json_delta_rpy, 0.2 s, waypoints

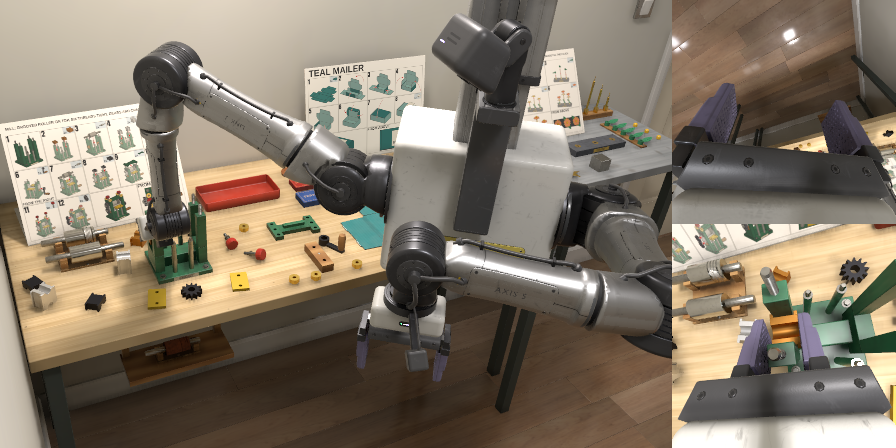R -108 -684 122, -64 -48 -60, -60 80 0, 31. L 440 -87 359, 0 0 -100, 0 -100 0, 94. Base. Camera 1180 -94 1043, -83 -11 -54, -17 98 7

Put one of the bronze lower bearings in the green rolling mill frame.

{"right": {"position": {"x": 0.0, "y": 0.0, "z": -5.0}, "rotation": {"roll": 0.0, "pitch": 0.1, "yaw": 0.0}, "grip": 0.22}, "left": {"position": {"x": -0.3, "y": 0.1, "z": 0.2}}, "base": {"forward": 0.0, "left": 0.1, "turn_left": 0.0}}
